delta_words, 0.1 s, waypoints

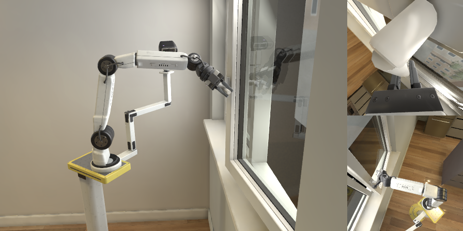R 202 304 1146, 68 57 -46, 69 -71 12, 17. Camera 1665, -1 32 95, 100 4 0

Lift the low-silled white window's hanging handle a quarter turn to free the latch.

R left 66 up 2 near 20 tipaway 1 ccw 6 tipleft 1 close 17
